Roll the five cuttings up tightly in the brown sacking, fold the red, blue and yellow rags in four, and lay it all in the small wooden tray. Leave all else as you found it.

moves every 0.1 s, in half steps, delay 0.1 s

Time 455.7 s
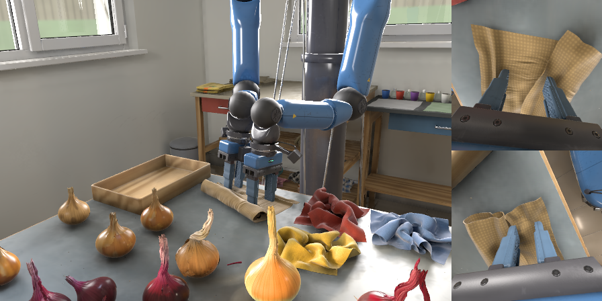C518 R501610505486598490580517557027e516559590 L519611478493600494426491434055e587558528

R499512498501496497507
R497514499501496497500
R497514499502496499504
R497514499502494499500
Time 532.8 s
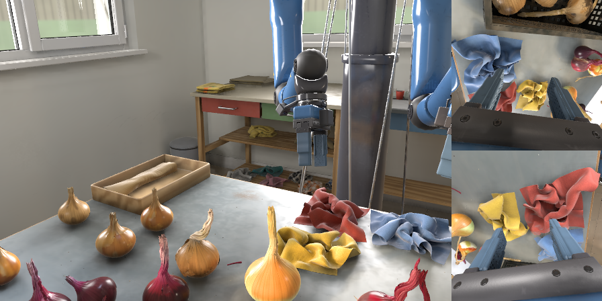C518 R548579459498593463560531574070e548556554 L601572418471592476445463425070e631559500

hold
R500500500500500500490 L495502503500500500494
R496508493507500500500 L469514515503500493500
R491516489516500502480 L442526528506500487500
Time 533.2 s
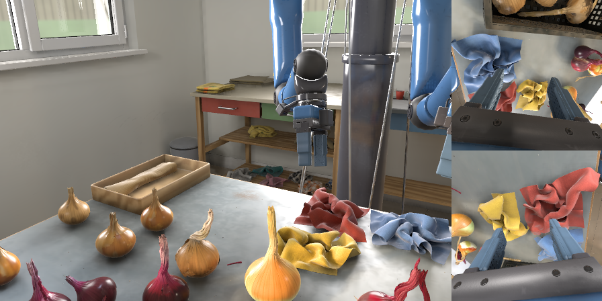C518 R547579459498593463560531574070e549556554 L601572419471592476445463425070e631559500

R488520489518500503500 L431530533507498486500
R488520489517500501486 L432528532507498486494
R491518489517500501500 L440528529507500486500
R493516493517500501496 L448528526507500486494
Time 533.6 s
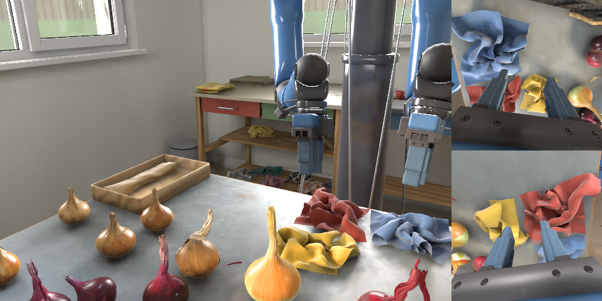C518 R545583457497597475560522577040e548553546 L587578425481596480443473423058e627559501

R496516493514500500500 L456526524508500490500
R496516493512500500497 L461526520507500493494
R495516496509500499500 L463524519508500495500
R495516496508500497496 L464524518510500493494
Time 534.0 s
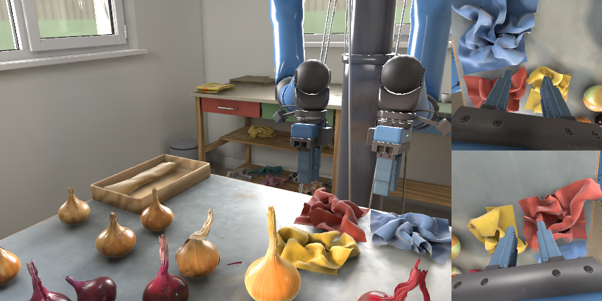C518 R544587455496599487560513579033e548550540 L577584430490598486441483421046e623558500

R497516495508500497500 L469524518510500493500
R497514495509500499497 L472524516508500495494
R498514497509500499500 L477522512508500495500
R499514498507500500500 L483520511508500495496
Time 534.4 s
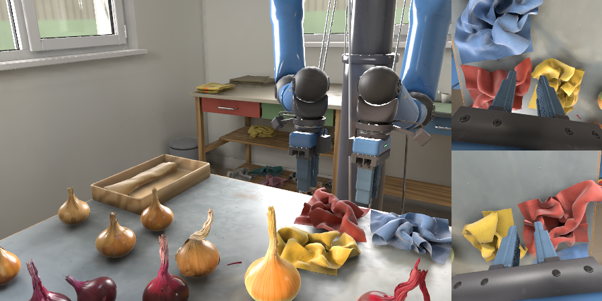C518 R543591454498600493560507580026e547548536 L569590434495600493440491420034e619557497

L490512507505500497500
hold
hold
R501500502
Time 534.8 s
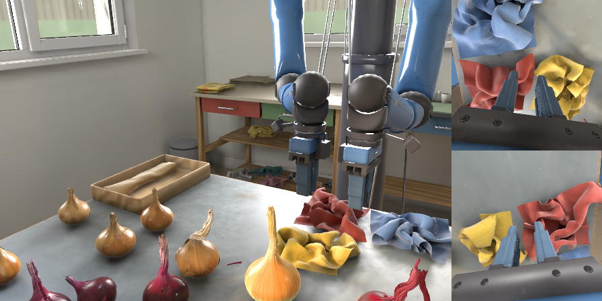C518 R543593454498600497560504580026e547547534 L567593435498600497440496420030e617556496

hold
R500500500502500499500
R498508501502498499500 L502508499502500499500
R493522504502492499500 L505522497
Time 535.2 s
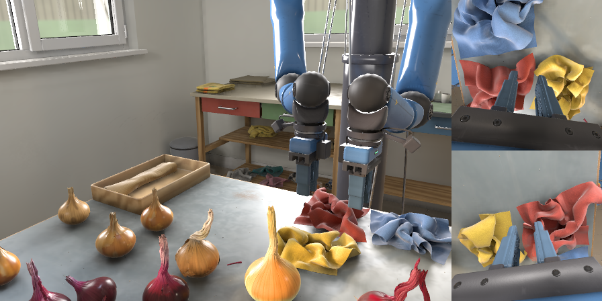C518 R543593454498600497560503580026e547547534 L567593436498600497440496420030e617556496

R491530508502488499500 L506530494502500499503
R493530507502486499500 L506530494502500499500
R494530506503486498500 L504528495503500498500
R496526505503488498500 L504526495
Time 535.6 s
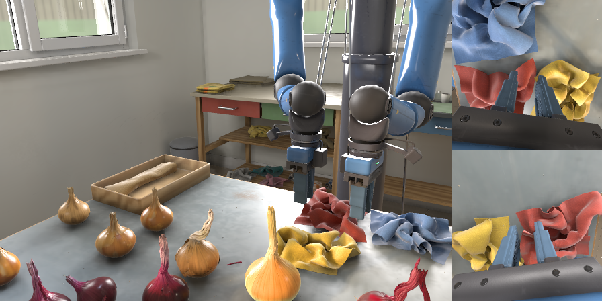C518 R541598455499600498553502585026e546548535 L568599434499600498440498420030e618557496

R498522501502490499500 L502524496
R500520500 L500522500
R500520500 L501520502
R500518500 L501518502
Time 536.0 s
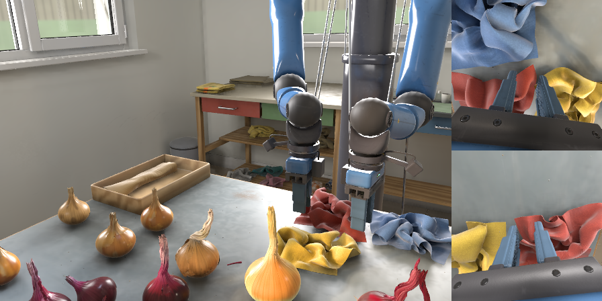C518 R541604455500600500547500588026e546548535 L568604434500600500440499420033e618556496

R500518500 L500518500
R500516500 L500516500
R500514500 L500512500
R500512500 L500512500
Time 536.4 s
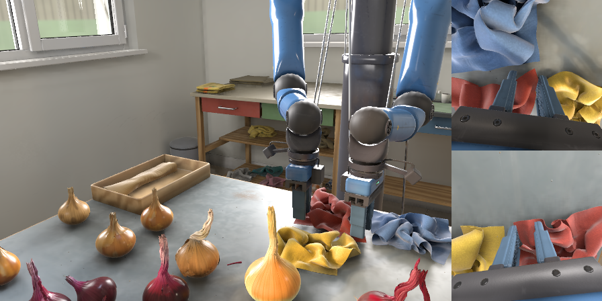C518 R541608455500600500547500588026e546548535 L568608434499600500440499420033e618557496

R501510502 L498510501
R501510502 L498506501
R500510500 L500506500
R500506500
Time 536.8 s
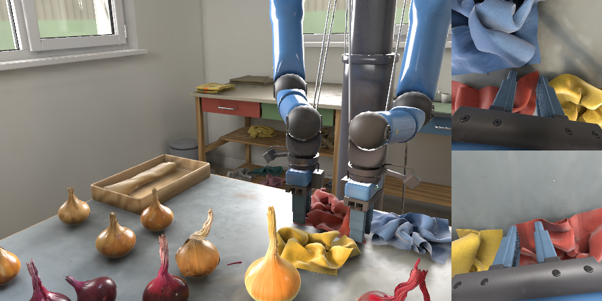C518 R541611456500600500547500588026e546548535 L568611434499600500440499420033e618557496

L500502500
R500506500500500500494 L500502500502500499494
hold
L499500498
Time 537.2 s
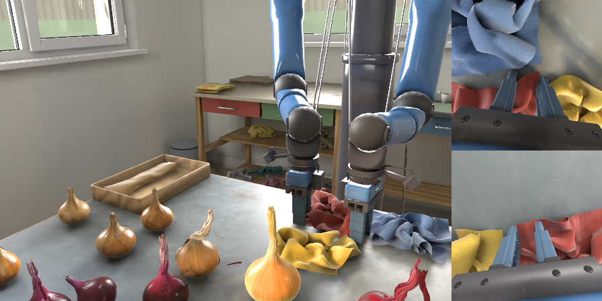C518 R541611455500600500547500588026e546547535 L568611434500600500440500420033e618557496

hold
L500500500500500500494
R499506503500500500494 L500500500500500500494
L500500500500500500494
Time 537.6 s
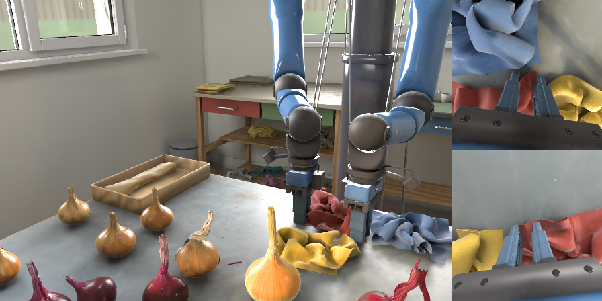C518 R541611455500600500547500588020e546547535 L568611434500600500440500420025e618557496

R499506503500500500497 L500500500500500500496
hold
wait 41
R499504503502500499496 L499500498500500500494
R498504501
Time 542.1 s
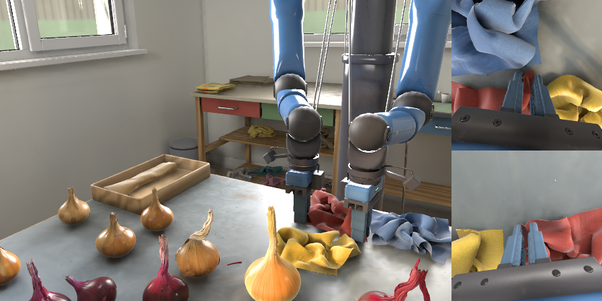C518 R541611455500600499547501588011e546548535 L568611434500600500440500420017e618557496

hold
R498502501500500500497
hold
R501502502500500500497 L500500500500500500497
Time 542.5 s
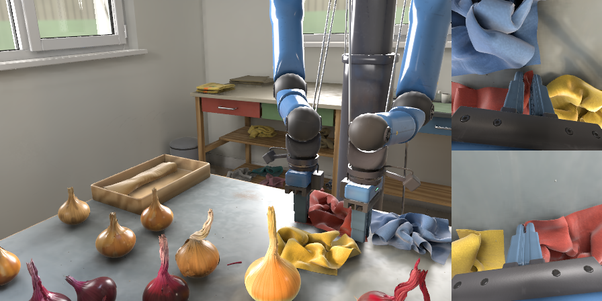C518 R541611455500600500547500588002e545547535 L568611434500600500440500420011e618557496

hold
L500500500500500500497
R498502501500500500504
hold
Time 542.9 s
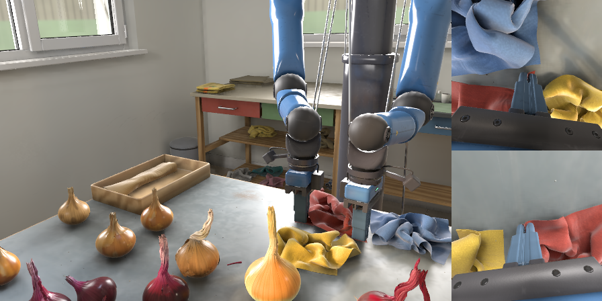C518 R541611455500600500547500588002e545547535 L568611434500600500440500420002e618557496

R501502502
hold
hold
hold
hold
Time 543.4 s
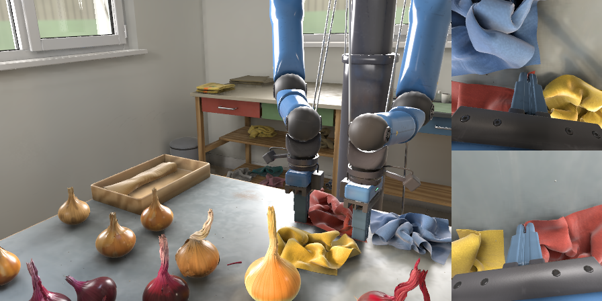C518 R541611455500600500547500588002e546548535 L568611434500600500440500420002e618557496

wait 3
R500488504498506501500 L502486503498500501500
R502474506497512502500 L504472507495500503500
R502464506495514503500 L504464507495500503500
R501462509495512503500 L504462507495500503500
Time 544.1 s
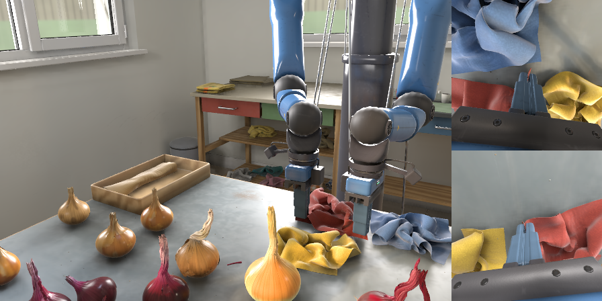C518 R541607456499600498552503585002e546549537 L569607434498600498440497420002e619557497

R499460510495512503500 L503460508495500503500
R497458509496512505500 L503458508493500504500
R493454512491508508500 L500454507491500508500
R491450513484504513500 L497452509486500511500
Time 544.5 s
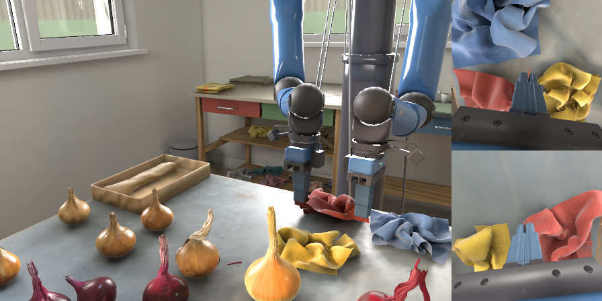C518 R540598458495600493559508580002e547550540 L569598436495600493440491420002e621558500

R488446518483502514500 L493446514483500514500
R484442522483500514500 L490442518483500514500
R477440524483500514500 L486440519483500514500
R475442523483500514500 L483442518483500514500
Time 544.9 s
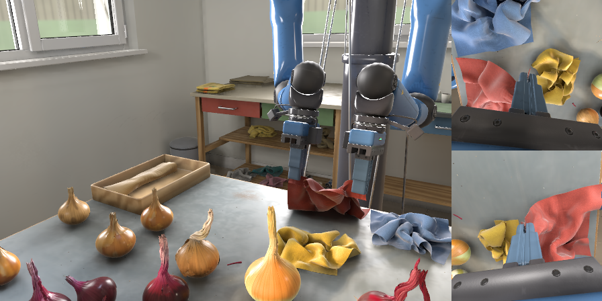C518 R537586462485597480559525577002e548554548 L567586439485597480442475423002e625559505

R473446525483500514500 L479444519483500514500
R470448524484500515500 L479448519483500514500
R469450522485500514500 L476450518483500514500
R466454522484500513500 L473454517484500513500
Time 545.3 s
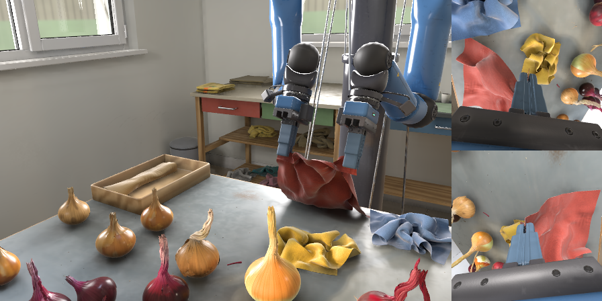C518 R531573468475591467555541573002e548557557 L563573443475591467445459427002e628560510

R462456522484500513500 L469454518486500511500
R457456523486500511500 L463456519485500510500
R455456522486500511500 L459456517485500510500
R452458521484500513500 L456458517484500513500
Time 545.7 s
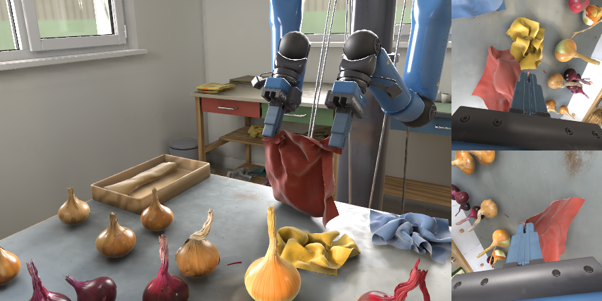C518 R522563473468584457551554567002e547558563 L555563447468584456449446433002e628560511

R451462520484500513500 L456462517484502513500
R451462520484500513500 L456462517486502511500
R450464518484502513500 L457464514486500511500
R450468515486502511500 L455468512486500511500
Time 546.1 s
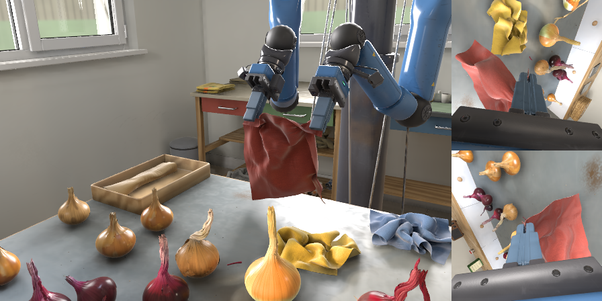C518 R511554477460575447545566560002e546559569 L545554451460575447454434440002e625560511

R451470513489500509500 L456470509489500509500
R452472510492500505500 L457472507493500507500
R451474505493500504500 L455474500494500506500
R448476500494500506500 L453476497493500504500
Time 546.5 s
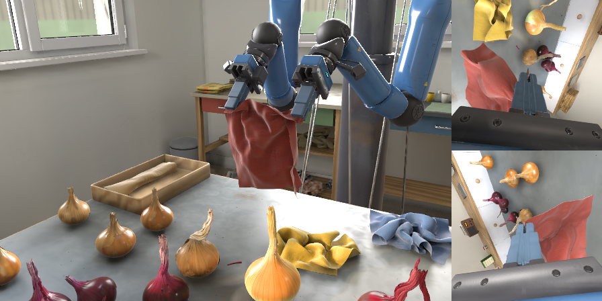C518 R500548480456569442542573554002e545560572 L535548453456568442459427445002e619559510

R446476497494500506500 L451478494493500504500
R445478495493500504500 L448478493494500506500
R444480494493500504500 L449480490493500507500
R448484493493500504500 L451482491493502504500
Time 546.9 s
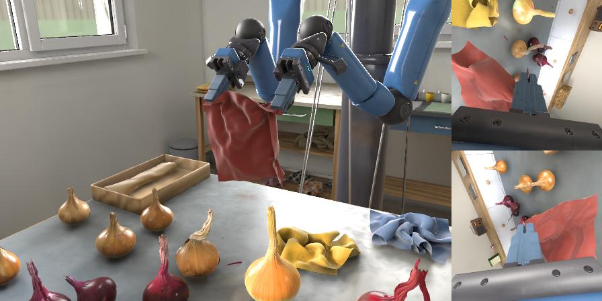C518 R488543479454564439539577551002e542559568 L524543451454564438462423449002e610557508

R469490496495502503500 L471490495497502502500
R490496499 L492496498
hold
hold
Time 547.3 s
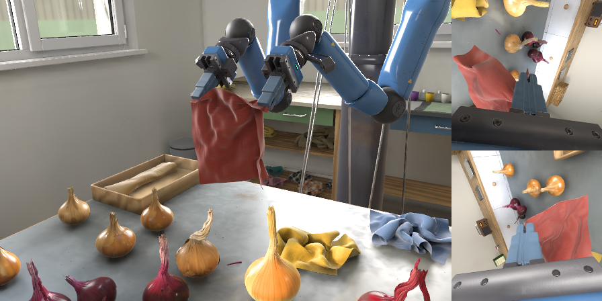C518 R482542478452562437538579549002e540559566 L518541450452562437463421451002e606555507

hold
hold
hold
hold
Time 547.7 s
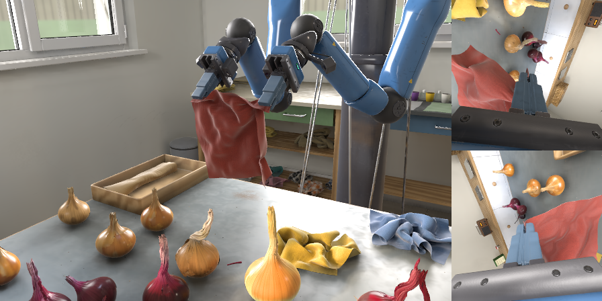C518 R482542478452562437538579549002e540559566 L519541450452562437463421451002e606555507

hold
hold
hold
hold
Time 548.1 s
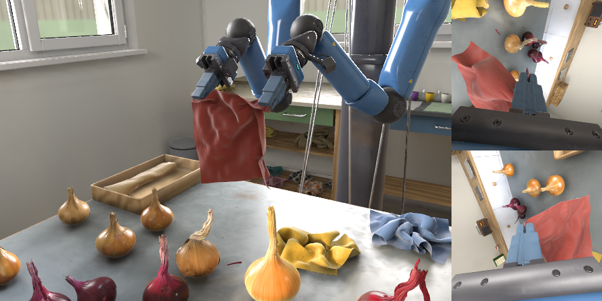C518 R482541478452562437538579549002e540559566 L519541450452562437463421451002e606555507

hold
hold
hold
hold
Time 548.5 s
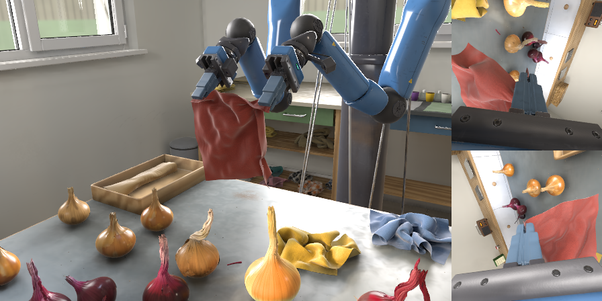C518 R482542478452562437538579549002e540559566 L519541450452562437463421451002e606555507

hold
hold
hold
hold
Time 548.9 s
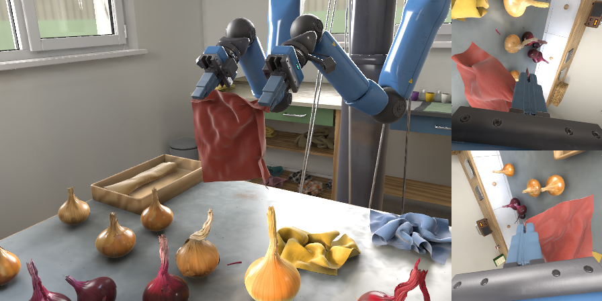C518 R482542478452562437538579549002e540559566 L519541450452562437463421451002e606555507

hold
hold
hold
hold
